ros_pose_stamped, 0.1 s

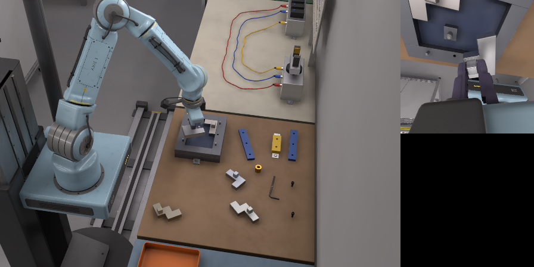R 402 229 957, 0 0 -100, 40 -92 0, 15. Base. Camera 611 -1035 2163, -10 71 -70, 99 16 2
pose: {position: {x: 0.4024, y: 0.2295, z: 0.9573}, orientation: {x: -0.979, y: -0.206, z: 0.000, w: 0.000}}
gripper: {position: 0.0145}
base: {forward: 0.0000, left: 0.0000, turn_left: 0.000}

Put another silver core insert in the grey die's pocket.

pose: {position: {x: 0.4148, y: 0.2834, z: 0.9543}, orientation: {x: -0.997, y: -0.081, z: 0.000, w: 0.000}}
gripper: {position: 0.0002}
base: {forward: 0.0000, left: 0.0003, turn_left: 0.000}
